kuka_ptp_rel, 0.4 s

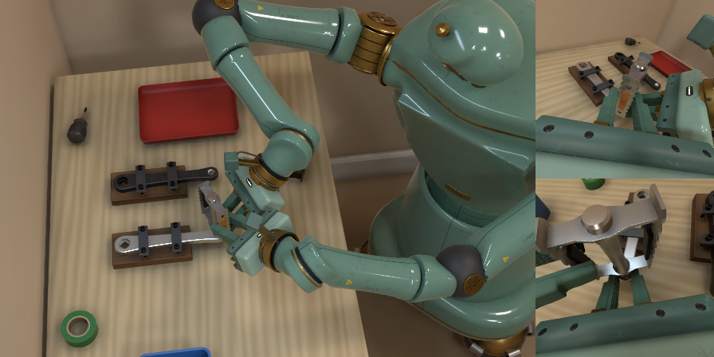R joints 145 48 -116 127 92 -102 135, 613 -254 851, 64 -29 -71, -39 -92 2, 18. L joints 92 -16 -34 56 103 -83 -21, 638 -226 910, -5 -93 -38, -100 5 1, 23. Torso joints 84. Camera 1229 376 2216, -44 -37 -81, -62 79 -2

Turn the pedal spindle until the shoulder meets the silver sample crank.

R: PTP_REL {A1 2.98, A2 -12.16, A3 -5.06, A4 -8.29, A5 14.36, A6 -8.89, A7 21.10}
R: GRIP(8.4)
L: PTP_REL {A1 8.33, A2 -4.05, A3 1.03, A4 -19.76, A5 10.89, A6 -3.79, A7 -13.68}
L: GRIP(19.1)
